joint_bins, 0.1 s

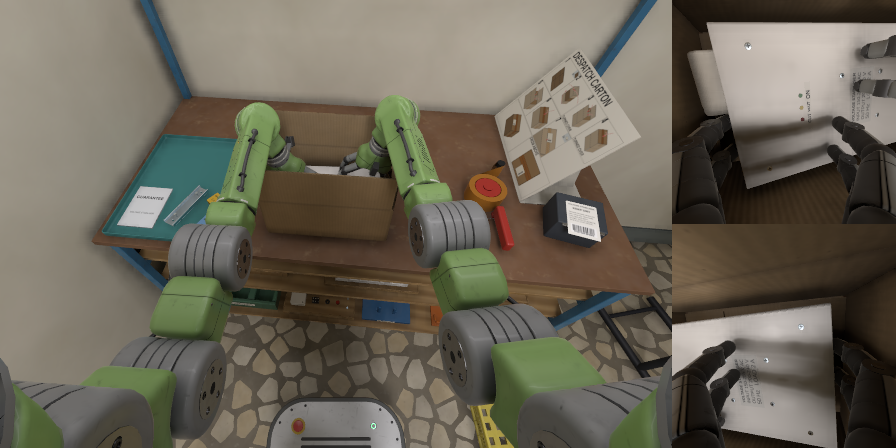R joints -7 40 35 20 43 -100 136, 705 -74 90, 16 22 -96, -14 -96 -24, 104, tips 19 -62 147, 18 58 147, -18 63 146, -18 -62 146. L joints -4 27 49 21 52 -112 121, 655 93 92, 7 -27 -96, -19 -95 25, 107, tips 19 61 147, 18 -62 146, -18 -58 147, -18 61 147. Torso joints 665. Base. Head 0 55. Camera 108 1 740, 57 0 -82, 0 -100 0

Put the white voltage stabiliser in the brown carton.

129 130 126 127 128 129 127 174 128 128 128 128 128 128 128 128 128 128 128 128 129 127 129 128 128 127 128 180 128 128 128 128 128 128 128 128 128 128 128 128 128 128 128 128 128 128
